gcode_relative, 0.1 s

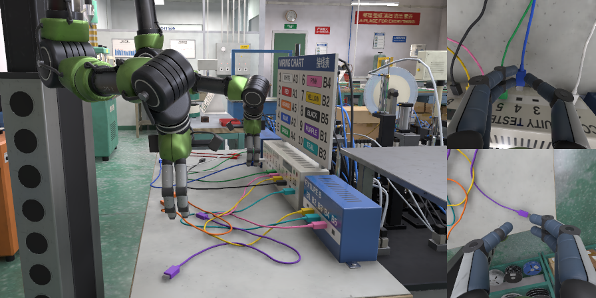R 333 -347 132, 6 -5 -100, 11 -99 6, 28, tips 0 -23 145, 12 21 146, -12 22 147. L 428 220 77, 1 -9 -100, -19 98 -9, 9, tips 0 12 144, 12 -14 146, -12 -14 146. Base. Camera 497 -982 383, -13 97 -22, 99 13 0

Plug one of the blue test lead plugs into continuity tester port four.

T1 G91 G1 X0.0 Y0.0 Z0.0 A0.0 B0.0 C0.0 S28.1
T2 G91 G1 X0.0 Y0.0 Z0.0 A0.0 B0.0 C0.0 S0.0
